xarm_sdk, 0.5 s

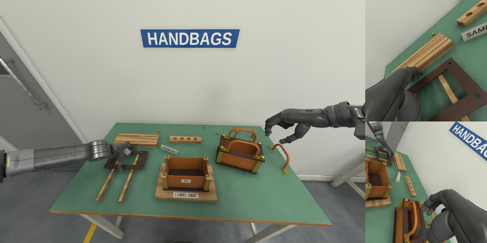R 418 -311 1102, 13 12 -98, 70 69 18, 31, tips 15 23 125, 24 70 126, 6 69 125, -10 40 66, -21 39 59. L 491 331 832, 0 0 -100, -100 -1 0, 96, tips 15 24 116, 21 -117 117, 4 -117 118, -12 -118 114, -28 -115 94. Base. Camera 95 4 1406, 79 4 -61, 4 -100 0
right.set_servo_cartesian([417.9, -311.3, 1102.0, 169.8, 0.1, 134.9])
right.set_gripper_position(278)
right.move_thumb(14.6, 23.3, 124.6)
right.move_index(24.0, 69.9, 125.6)
right.move_middle(5.8, 69.5, 125.0)
right.move_ring(-10.2, 40.1, 66.1)
right.move_little(-21.2, 39.5, 59.0)
left.set_servo_cartesian([490.5, 331.3, 832.3, -180.0, 0.0, -89.6])
left.set_gripper_position(850)
left.move_thumb(15.1, 23.6, 116.5)
left.move_index(20.9, -117.5, 117.2)
left.move_middle(4.1, -117.4, 118.2)
left.move_ring(-12.3, -118.3, 114.3)
left.move_little(-28.3, -115.0, 93.9)
base.move(0.0, 0.0, 0.0)

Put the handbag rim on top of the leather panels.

right.set_servo_cartesian([417.9, -311.5, 1102.0, 169.8, 0.1, 134.9])
right.move_thumb(14.6, 23.4, 124.7)
right.move_index(23.3, 70.3, 125.6)
right.move_middle(5.8, 69.5, 124.9)
right.move_little(-20.9, 39.5, 59.1)
left.set_servo_cartesian([490.1, 331.8, 821.2, -180.0, 0.0, -90.1])
left.move_thumb(15.1, 22.6, 117.4)
left.move_index(21.0, -114.5, 119.2)
left.move_middle(4.1, -115.4, 120.2)
left.move_ring(-12.3, -116.3, 116.3)
left.move_little(-28.3, -114.0, 94.9)
base.move(-0.1, 0.1, 0.0)
